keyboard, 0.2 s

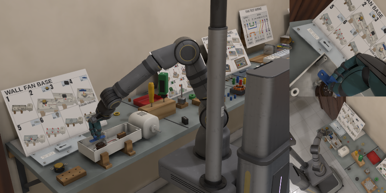R -223 602 1140, 0 100 0, -67 0 74, 6, tips 13 30 104, 18 48 105, 4 49 105. Base. Camera 703, -2 36 93, 100 5 0

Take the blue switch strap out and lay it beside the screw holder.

> a25 r2 s37 x6
